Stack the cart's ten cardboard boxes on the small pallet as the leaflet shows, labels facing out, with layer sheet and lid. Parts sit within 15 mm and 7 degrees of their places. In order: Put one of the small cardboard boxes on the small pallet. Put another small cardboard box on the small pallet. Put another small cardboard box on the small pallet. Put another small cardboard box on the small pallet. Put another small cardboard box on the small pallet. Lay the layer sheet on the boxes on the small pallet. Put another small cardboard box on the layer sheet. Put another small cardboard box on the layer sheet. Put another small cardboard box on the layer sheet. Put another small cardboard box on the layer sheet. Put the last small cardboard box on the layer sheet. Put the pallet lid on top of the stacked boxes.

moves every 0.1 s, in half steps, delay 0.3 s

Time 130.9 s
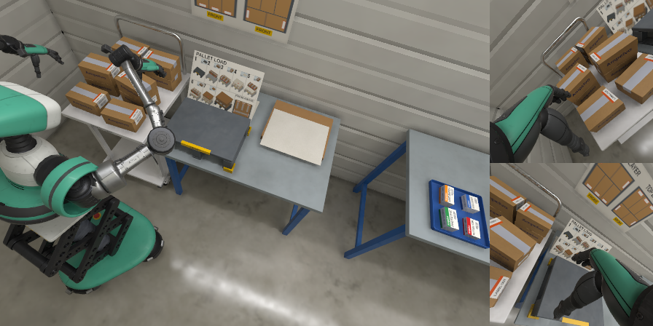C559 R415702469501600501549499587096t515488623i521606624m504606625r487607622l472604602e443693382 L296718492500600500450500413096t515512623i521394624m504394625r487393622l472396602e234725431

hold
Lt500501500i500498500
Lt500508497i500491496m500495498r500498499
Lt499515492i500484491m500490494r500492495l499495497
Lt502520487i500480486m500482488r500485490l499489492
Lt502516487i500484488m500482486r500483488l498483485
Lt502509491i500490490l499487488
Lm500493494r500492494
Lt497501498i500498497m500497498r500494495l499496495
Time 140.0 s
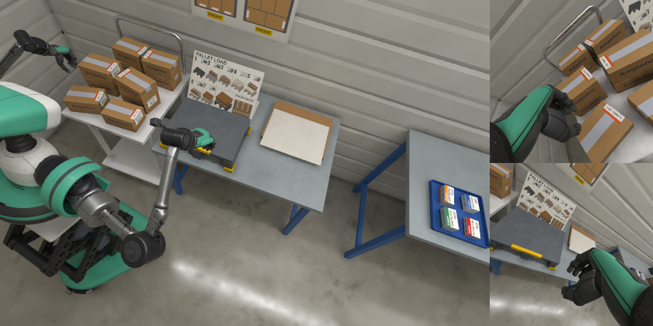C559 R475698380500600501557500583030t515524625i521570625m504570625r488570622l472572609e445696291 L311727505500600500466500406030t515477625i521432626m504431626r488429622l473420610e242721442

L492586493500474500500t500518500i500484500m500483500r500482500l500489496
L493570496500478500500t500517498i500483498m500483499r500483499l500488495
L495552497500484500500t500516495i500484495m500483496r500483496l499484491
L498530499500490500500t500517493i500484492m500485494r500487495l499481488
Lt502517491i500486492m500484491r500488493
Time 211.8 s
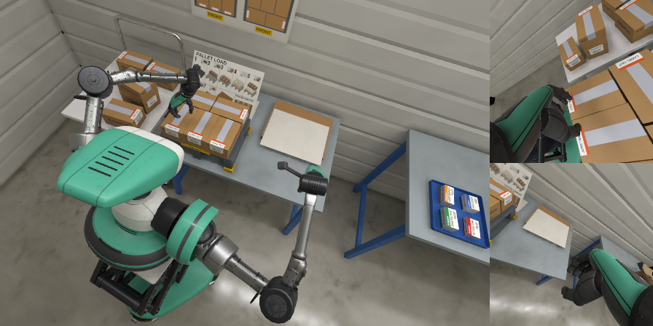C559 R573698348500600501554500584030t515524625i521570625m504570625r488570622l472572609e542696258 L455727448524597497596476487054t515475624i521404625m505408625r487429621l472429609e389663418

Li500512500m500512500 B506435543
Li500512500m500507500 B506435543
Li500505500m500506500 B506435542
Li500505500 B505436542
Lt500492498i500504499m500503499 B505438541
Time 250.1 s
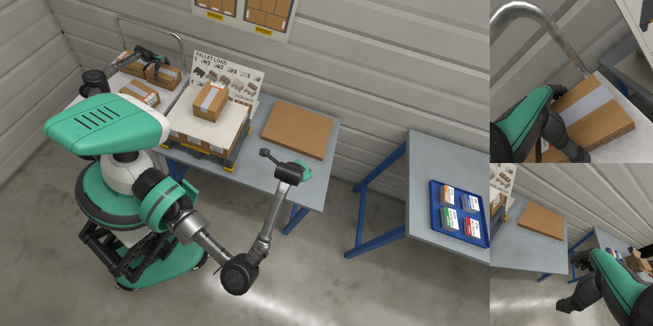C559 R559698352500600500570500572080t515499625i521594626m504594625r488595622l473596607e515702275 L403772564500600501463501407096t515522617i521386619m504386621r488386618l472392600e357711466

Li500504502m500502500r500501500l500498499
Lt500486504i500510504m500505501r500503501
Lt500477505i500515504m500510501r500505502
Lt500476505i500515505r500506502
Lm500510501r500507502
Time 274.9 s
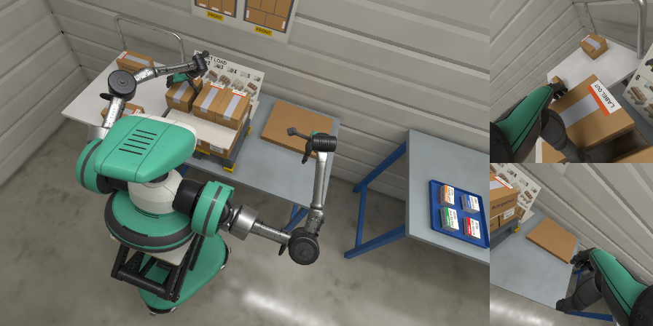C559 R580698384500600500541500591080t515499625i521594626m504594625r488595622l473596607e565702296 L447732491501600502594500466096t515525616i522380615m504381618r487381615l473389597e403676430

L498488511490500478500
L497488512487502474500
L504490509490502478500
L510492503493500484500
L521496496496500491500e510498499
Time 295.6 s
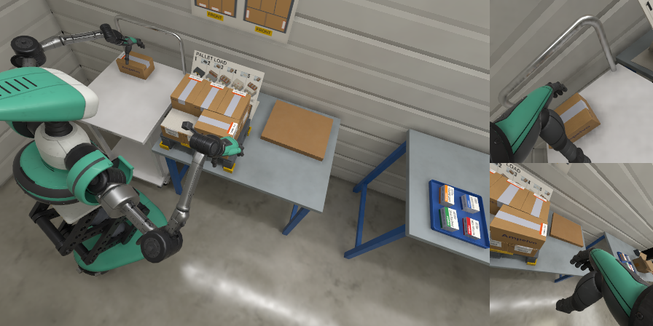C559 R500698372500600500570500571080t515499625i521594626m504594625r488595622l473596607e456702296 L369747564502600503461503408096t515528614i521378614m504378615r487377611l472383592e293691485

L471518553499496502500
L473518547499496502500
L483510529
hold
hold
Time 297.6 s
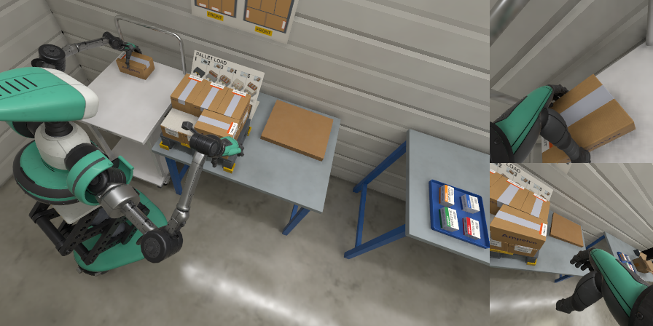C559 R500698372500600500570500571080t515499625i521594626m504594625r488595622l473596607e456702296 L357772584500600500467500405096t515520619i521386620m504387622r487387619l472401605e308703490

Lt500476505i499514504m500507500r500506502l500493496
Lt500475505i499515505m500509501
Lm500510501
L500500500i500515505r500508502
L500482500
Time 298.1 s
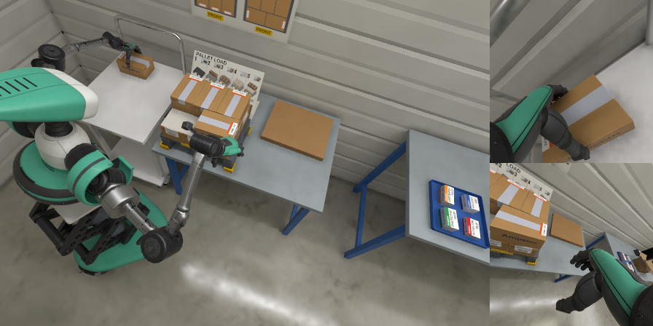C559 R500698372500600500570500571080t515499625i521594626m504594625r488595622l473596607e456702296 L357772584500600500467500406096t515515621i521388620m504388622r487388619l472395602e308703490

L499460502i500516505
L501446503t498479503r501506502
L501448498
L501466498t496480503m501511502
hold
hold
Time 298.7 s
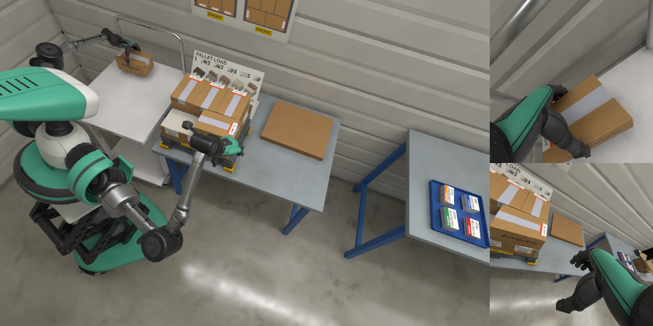C559 R500698373500600500570500571080t515499625i521594626m504594625r488595622l473596607e456702296 L357766584500600500467500405096t517514622i521387620m503388622r487389619l472395602e306700490

hold
L504472489t496481503i500517505r501507502
L510448478
L517424471
L520412465e477460489
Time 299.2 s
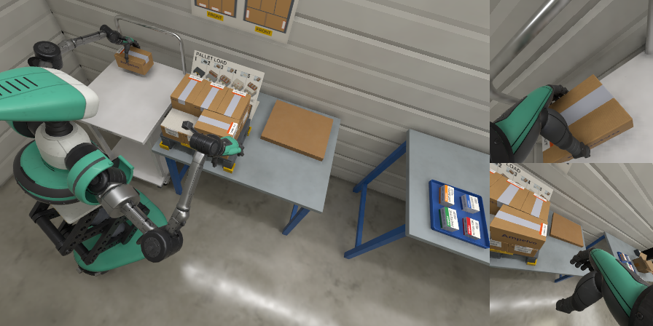C559 R500698373500600500570500571080t515499625i521594626m504594625r488595622l473596607e456702296 L357763584500600500467500405096t516514622i521387620m504388622r487388619l472395602e306699489

L523402460e480460491
L524398459e483462490
L524398459e492464490
L526398455e493464489
L530402448
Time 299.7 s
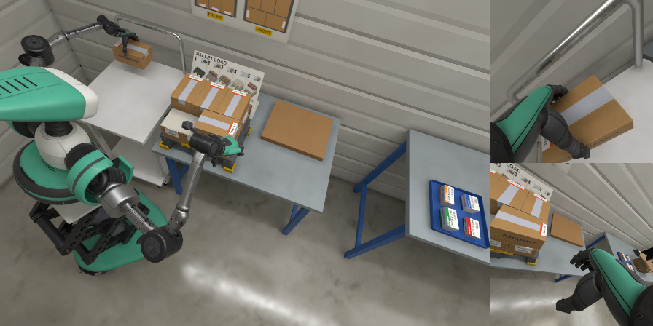C559 R500698373500600500570500571080t515499625i521594626m504594625r488595622l473596607e456702296 L362744577500600501468501405096t516515621i521388620m504389623r488388619l472395602e300691487

L534408441t496481503
L543424430
L550440418
L554460411e501474491
L556474408e504478493
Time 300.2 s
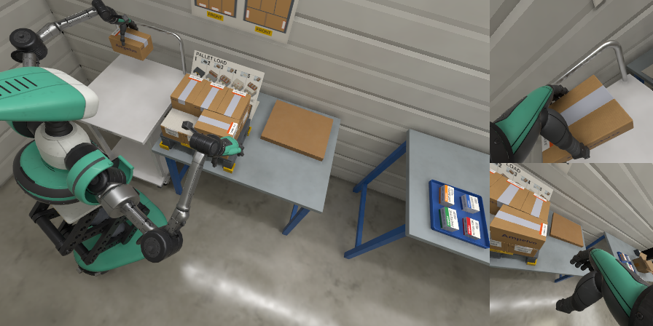C559 R500698373500600500570500571080t515499625i521594626m504594625r488595622l473596607e456702296 L369719565500600501468501405096t515515621i521388620m504389623r488388619l472395602e297682485

L557482406498502499500e509482496
L558486404e515482497
L558486404e523476497
L557484406t497482503i499516505m501511502e528474496
L557484406499502502500e535472495
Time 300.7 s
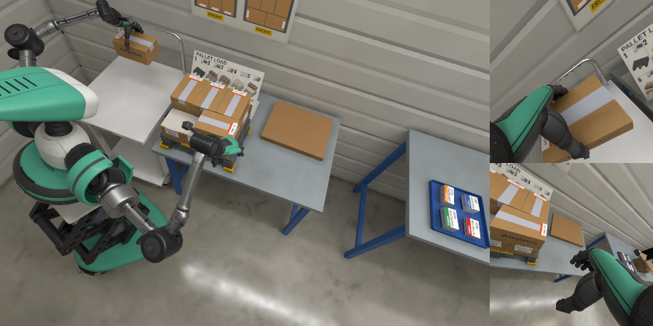C559 R500698373500600500570500571080t515499625i521594626m504594625r488595622l473596607e456702296 L383710542501600501467501405096t515515621i521388620m504389623r488388619l472395602e298677483

L557486406e538472494
L557484406e543470493
L556486405e547470491
L556486405e551470488
L557486406t498482503e557470485
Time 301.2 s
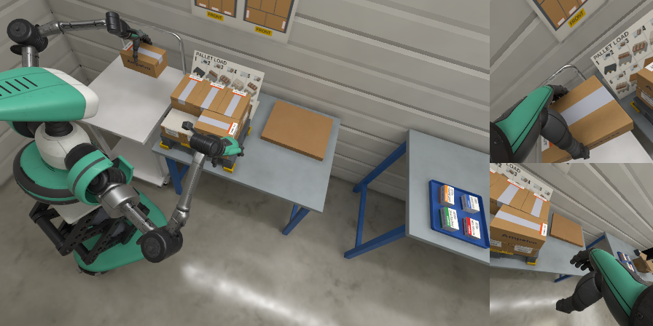C559 R500698373500600500570500571080t515499625i521594626m504594625r488595622l473596607e456702296 L399707517500600501467501406096t515515621i521388620m504389623r488388619l472395602e306670482

L557484406498502499500e559470482
L556486408e562472478
L555484407e565472473
L556486405e568474468
L557484406t498483503r500507502e571476463
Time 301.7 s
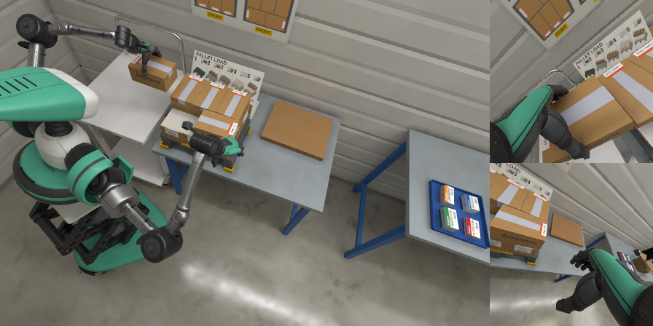C559 R500698373500600500570500571080t515499625i521594626m504594625r488595622l473596607e456702296 L414704492500600500466500406096t515515621i521388620m504389623r488388619l472395602e320662478

L556486408500502500500e570480460
L555486407e570482455
L555490407e570486451
L551496414e565492452
L543506426e555500458
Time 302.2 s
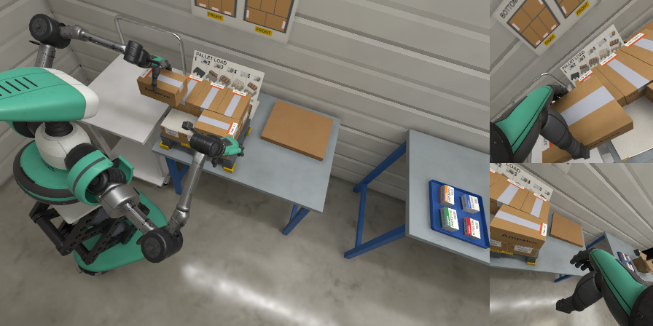C559 R500698373500600500570500571080t515499625i521594626m504594625r488595622l473596607e456702296 L430701467500600500466500406096t515515621i521388620m504389623r488389619l472395602e339656470

L528518452e537504473
L514524476e520506489
L504516493
Lt498484503i498517505m500511502
hold
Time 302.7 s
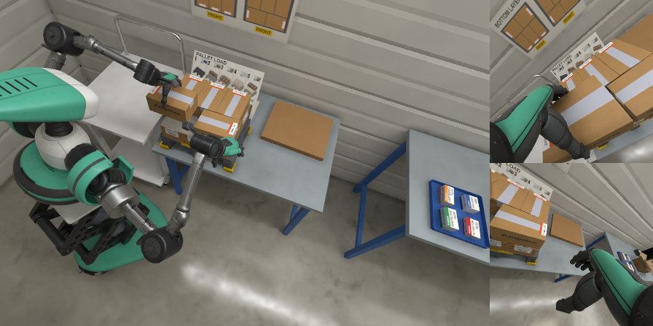C559 R500698372500600500570500571080t515499625i521594626m504594625r488595622l473596607e456702296 L442703447500600500465500406096t516515621i521388621m504389623r488389619l472395602e355654458

hold
L500520500
L500546500499500497500
L499568502
L501576503499500497500e509520512
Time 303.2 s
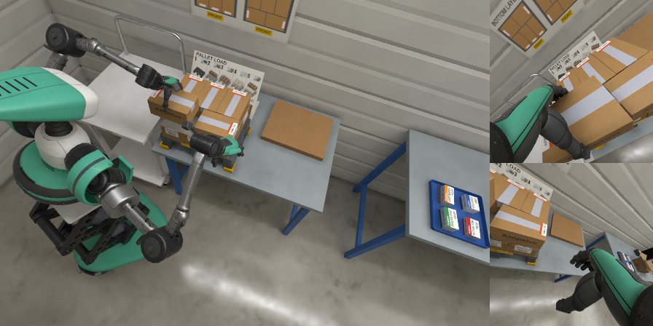C559 R500698373500600500570500571080t515499625i521594626m504594625r488595622l473596607e456702296 L443705446500600500465500406096t516516621i520389621m504390623r487389620l472395602e356655458

L502576501499500497500e511520509
L503568499499500497500e511520509
L504550498t496483502i500516504r501506502e514518504
L506534497t497487502i500512503m501508501r501505501e512512500
L504516498t499496501i500504501m500503500r500502501
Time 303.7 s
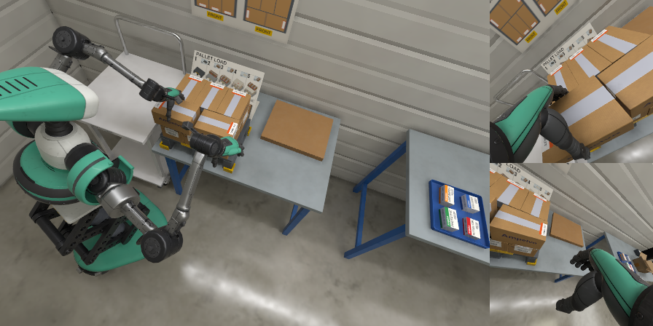C559 R500698373500600500570500571080t515499625i521594626m504594625r488595622l473596607e456702296 L443723446502600499465500406096t516516621i520389621m504390623r487390620l472395602e358660462

Lt500501500i499500500m500500499r500499500
Lt500502499i500499500m500499500r500499499l500498499
Lt500502498i500499499m500499499r500499499l500497498
Lt500502498i500499499m500498499r500498498l500497498
Lt500504497i500495496m500494495r500496497l500493495
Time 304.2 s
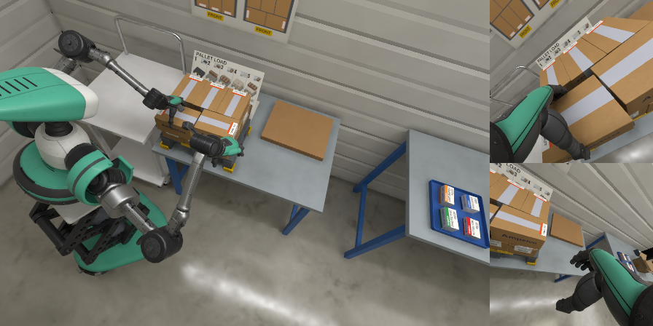C559 R500698372500600500570500571080t515499625i521594626m504594625r488595622l473596607e456702296 L444732446503600499465500406096t516517621i521387620m503388622r487388619l472395602e360663462

Lt498506497i500494496m500495496r500495496l500493495
Lt497504498i500497498l500495496
Lt500502499i500501501
Ll500499499
L498496499508500498500
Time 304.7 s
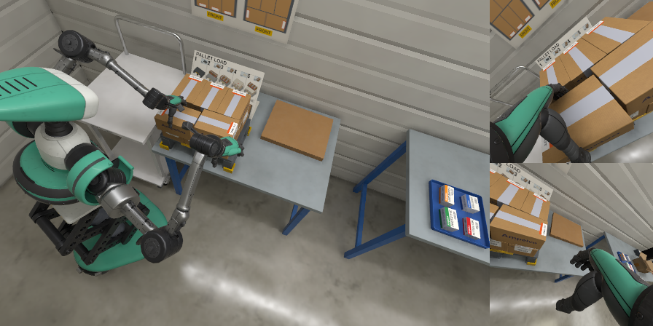C559 R500698372500600500570500571080t515499625i521594626m504594625r488595622l473596607e456702296 L444732446503600499465500406096t515523617i521381616m503382618r487383615l472387596e360663462

L499492497516500496500l499498498
L500490496525498494500
L499490497527498493500
L502490501525500494500
L504492509516500496500e509502493
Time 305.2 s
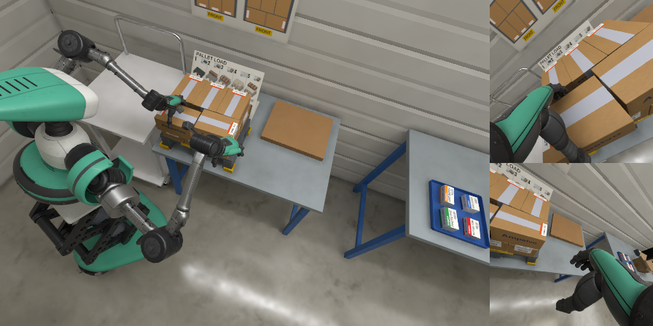C559 R500698373500600500570500571080t515499625i521594626m504594625r488595622l473596607e456702296 L444731446504600505465506407096t515525616i520382617m503381618r487381614l473387596e361662460

L505496519508500498500e506516510
L509500528e500516516
L511500532t500499500e499512513
L511498529
L506500517
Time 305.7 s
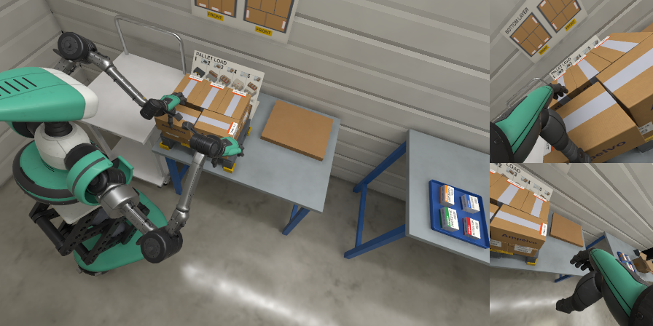C559 R500698372500600500570500571080t515499625i521594626m504594625r488595622l473596607e456702296 L445729448509597522466524409096t515525616i520382617m503381618r487381614l473387596e363661457

Lt499499500
hold
hold
L498480499
L498460496i501503502m501502502r500501501l499508506
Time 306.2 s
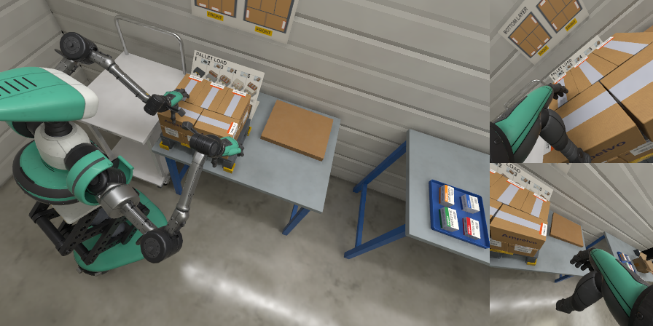C559 R500698372500600500570500571080t515499625i521594626m504594625r488595622l473596607e456702296 L447729453509597522466524409096t515524616i520382617m503381618r487381614l473387596e363663459

L497438494t500501500i501508505m501508505r500507505l500514509
L498428492t500501500i500512507m500512507r500511507l500514509e484472488
L499426495i500512506m500512505r500511506
L499432497i500512504m500512503r500512503l500502501
L498448499i500510502m500511501r500511501l500501501
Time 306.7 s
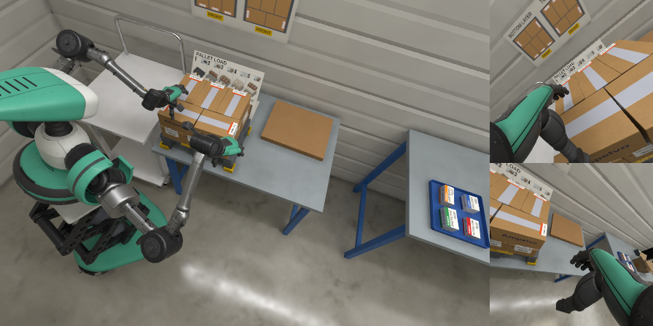C559 R500698373500600500570500571080t515499625i521594626m504594625r488595622l473596607e456702296 L447719452509597523466524409096t515524616i521388620m504386621r487386617l472398603e361660459

L499464502m500506500r500505500
L498482499i500504500m500505500r500505500
Lt500496502i500499500m500499500r500504500
L500498500t500488505i500504501m500502500
Lt501500500i500501500m500502500
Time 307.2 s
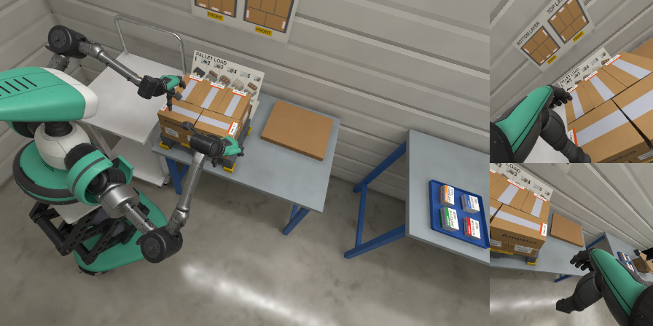C559 R500698372500600500570500571080t515499625i521594626m504594625r488595622l473596607e456702296 L447705452509597523466524409096t515525616i521404626m504403625r487401622l473404607e358655457

L500500500t500498501
Lt500499501
Lt500496503
Lt500497502
Lt500497502 B501498500
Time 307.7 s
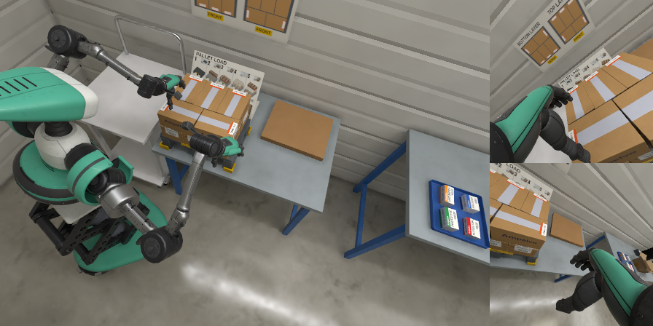C559 R500698372500600500570500571080t515499625i521594626m504594625r488595622l473596607e456702296 L447705452509597523466524409096t515520618i521406626m504405625r487405622l472404607e358655457

Lt500494503 B501494501
Lt500489503 B502489502
Lt500488502 B504485503
Li500498500 B505481504
Lt500496500i500499500 B505477505
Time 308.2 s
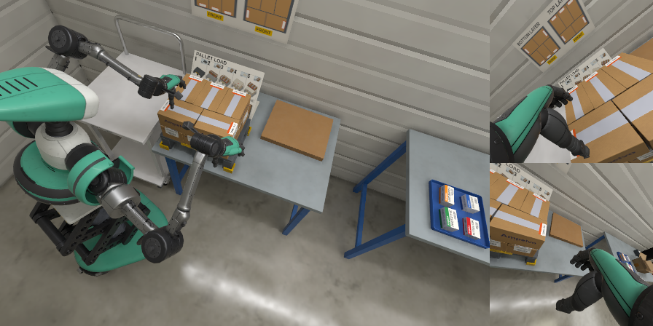C559 R501698372501600500570500571080t515499625i521594626m504594625r488595622l473596607e457702295 L448705452509597523467524409092t515513623i521405626m504405625r487405622l472404607e359655456

Lt500489501i500506500m500503500 B506473505
Lt500499500i500501500m500501500 B508469506
Lt500494500i500501500m500501500 B509465507
Lt500504499i500498499m500498500 B510461508
Lt500503500 B510457509
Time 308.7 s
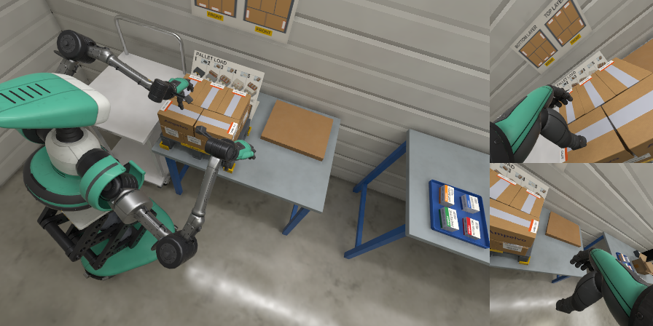C559 R512698369501600500569500572080t515499625i521594626m504594625r488595622l473596607e468702292 L458705447509597523468524408075t515497625i521408626m504407625r487405622l472404607e367655451

Li500499500m500499500 B511454509
B512451510
B513448510
B514445511
B514442512
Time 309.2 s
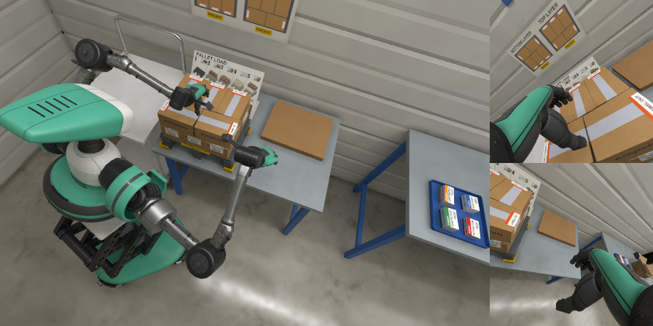C559 R533698364500600500567500574080t515499625i521594626m504594625r488595622l473596607e490702286 L476705441508597523471524407080t515501625i521406625m504406625r487405622l472404607e384655442

B515439512
B515437512
B516436513
B517434514
B517432513
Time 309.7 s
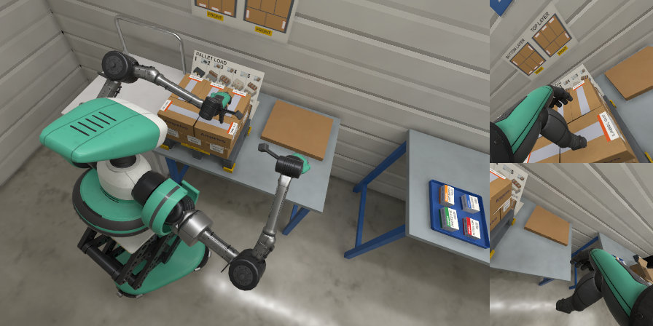C559 R561698358500600500563500577080t515499625i521594626m504594625r488595622l473596607e521702278 L501705432507597523475524406080t515501625i521406626m504406625r487405622l472404607e409655430

B517431514
B518430514
B518429514
B518428514
B518428515
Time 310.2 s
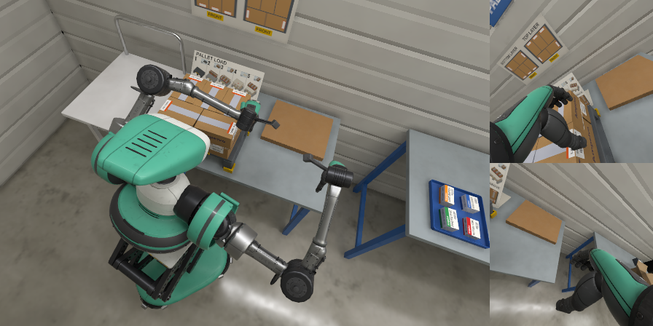C559 R595698353500600500559500580080t515499625i521594626m504594625r488595622l473596607e558702271 L531705424505597524480524405080t515501625i521406626m504406625r487405622l472404607e439655417

B518428515
B518429514
B518429514
B517429514
B517430514
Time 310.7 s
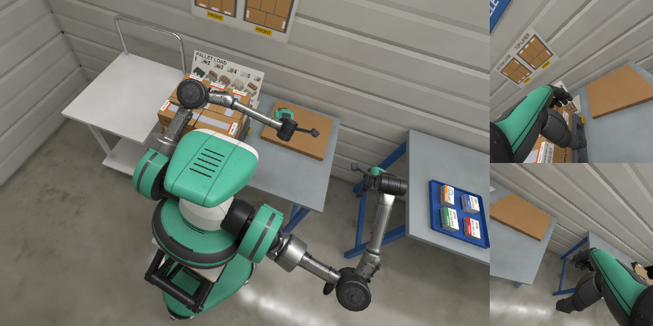C559 R631698349500600500555500584080t515499625i521594626m504594625r488595622l473596607e599702266 L564705417504597524485524404080t515501625i521406626m504406625r487405622l472404607e472655405

B517432513
B517434513
B516435513
B515437513
B515439512
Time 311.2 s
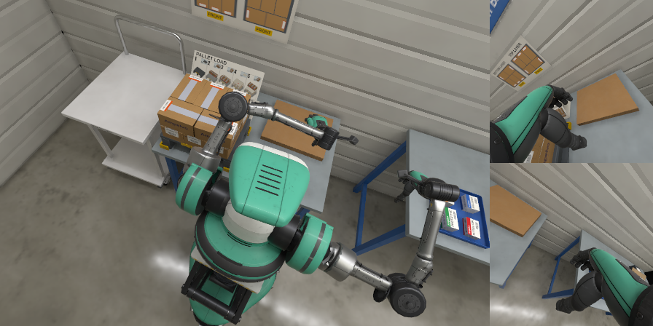C559 R667698347500600500551500586080t515499625i521594626m504594625r488595622l473596607e639702262 L596705411503597524490524404080t515501625i521406626m504406625r487405622l472404607e505655395

B515442512
B514445511
B513448510
B512450510
B511453510
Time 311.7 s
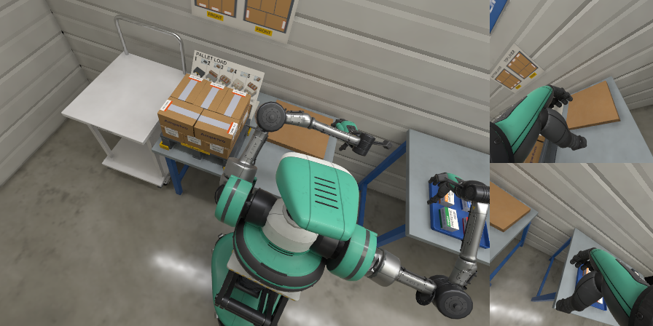C559 R697698347500600500547500588080t515499625i521594626m504594625r488595622l473596607e674702261 L624705408502597524494524403080t515501625i521406626m504406625r487405622l472404607e534655387

B510457509
B510461508
B509464507
B508468506
B507472505
